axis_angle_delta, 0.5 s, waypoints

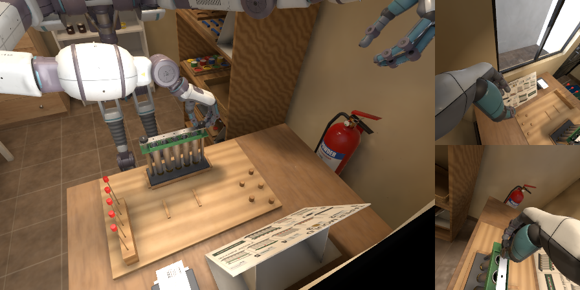R 511 228 247, 2 0 -100, 22 98 0, 21, tips 22 36 154, 34 77 155, 9 78 156. L 809 542 596, -26 -47 -85, -96 21 18, 42, tips 22 -27 153, 30 -89 155, 6 -89 154. Base. Camera 1145 -17 807, -63 32 -71, 41 91 4

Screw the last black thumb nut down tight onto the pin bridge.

right position: 0.0 0.0 -0.1; rotation: 0.00 0.05 -1.00 11.0; gripper: 0.3; thumb: 0.2 3.0 -1.2; index: -0.3 -1.4 -0.5; middle: -0.1 -1.4 -0.8
left position: 0.0 0.0 0.1; gripper: 4.2; thumb: 0.0 0.0 0.0; index: 0.0 0.1 0.0; middle: 0.0 -0.1 0.1
base: 0.0 0.0 0.0
